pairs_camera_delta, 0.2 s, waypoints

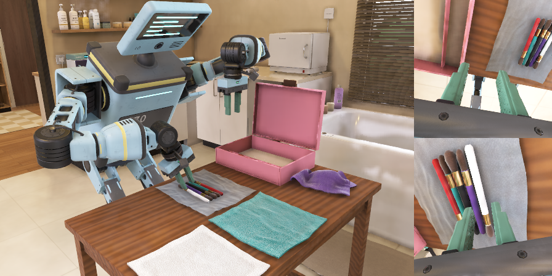R -67 150 1182, 32 78 53, -69 58 -44, 24. L 94 -101 1280, 2 95 32, -72 24 -65, 39. Base. Camera 1287, -3 -95 -31

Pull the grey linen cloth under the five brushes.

R: position x=-13 y=-8 z=+3 rotation rx=-2.4 ry=-0.7 rz=+2.5 grip=+3 | L: position x=+0 y=+32 z=-35 rotation rx=-0.1 ry=+0.5 rz=+0.1 | base forward=+0 left=+0 turn_left=+0.0
